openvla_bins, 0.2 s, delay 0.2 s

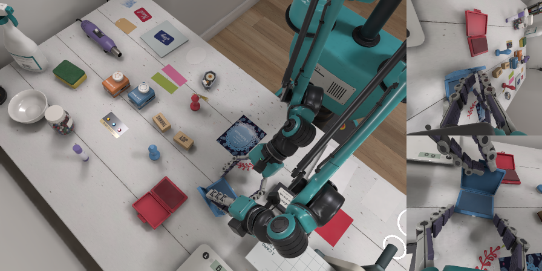R 89 155 925, -61 65 46, -55 -76 35, 94. L 34 170 843, -52 -11 85, -51 -75 -41, 19. Camera 916, 3 -43 -90

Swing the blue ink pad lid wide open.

128 128 128 128 128 128 196 123 136 137 128 127 128 40
